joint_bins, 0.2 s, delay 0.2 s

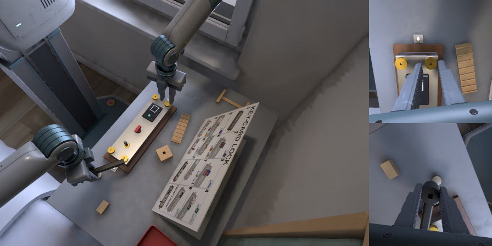R joints 50 53 -85 134 -126 87 26, 375 -239 100, 0 0 -100, -82 58 0, 31. L joints 93 25 -136 125 63 -53 -154, 421 141 97, 0 0 -100, 99 14 0, 28. Torso joints 775. Base. Camera 704 -260 852, -20 41 -89, 85 52 5

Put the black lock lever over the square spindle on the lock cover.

140 114 119 127 134 130 69 44 128 128 128 128 128 128 128 57 128 128 128 128
